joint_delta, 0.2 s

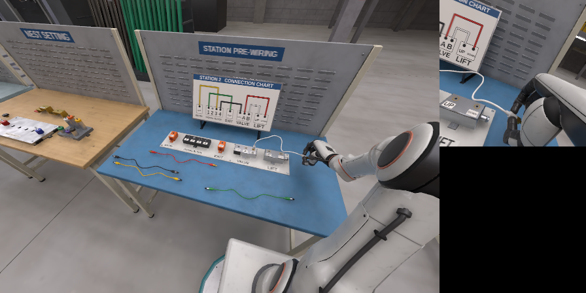R joints 25 22 120 -60 -34 72, 676 -120 119, 30 25 -92, 95 -11 28, 0, tips 24 51 154, 26 79 156, 9 64 89, -14 60 80, -31 60 72. Torso joints 572. Base. Camera 19 177 780, 67 19 -72, 27 -96 0

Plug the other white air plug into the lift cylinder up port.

R476457587707511342500t502516492i503484490m500499500r500500500l501500500 B500500500
